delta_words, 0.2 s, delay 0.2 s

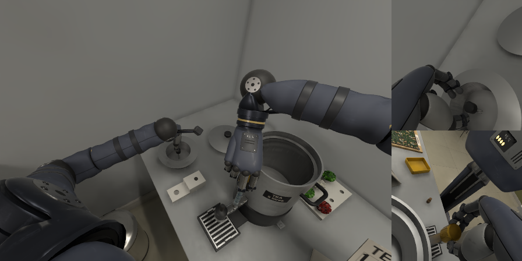R 121 398 222, -1 100 0, -24 0 -97, 20, tips 13 29 124, 25 66 125, 6 62 123, -10 43 56, -22 42 51. L -79 578 484, 0 100 0, 1 0 -100, 33, tips 15 -23 125, 24 -71 126, 6 -71 125, -10 -40 66, -21 -39 59. Base. Camera 684, 0 71 70, 100 0 0

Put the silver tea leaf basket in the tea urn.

R right 1 near 1 close 15t514524491i496483494m500495498r500500500l501500500 L right 1 up 1 tipaway 0t500500500i500499500m500500500r500500500l500500499 B500500500
